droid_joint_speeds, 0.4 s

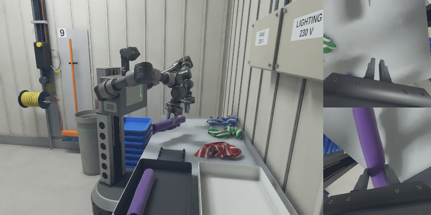R joints 115 12 -111 96 -68 37 102, 475 -78 127, -25 8 -96, 92 -28 -27, 44. L joints 123 27 -119 116 -66 20 69, 476 204 127, 0 0 -100, -96 29 0, 13. Torso joints 624. Base. Camera 1031 -1255 558, -45 85 -25, 88 47 1

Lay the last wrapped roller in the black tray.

[0.00, 0.00, 0.00, 0.00, 0.00, 0.00, 0.00, 0.65, 0.00, 0.00, 0.00, 0.00, 0.00, 0.00, 0.00, 0.89, 0.000, 0.000, 0.000, -0.126]
